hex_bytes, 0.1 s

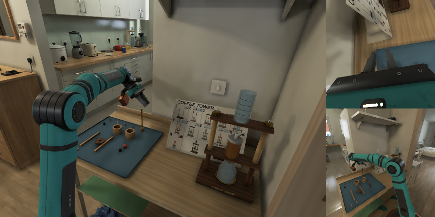R -85 448 970, 66 70 -26, -37 0 -93, 27. Base. Camera 676, 2 44 90, 100 -4 0

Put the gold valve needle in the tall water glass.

78C7CC7CF8098347F4C0D800800800
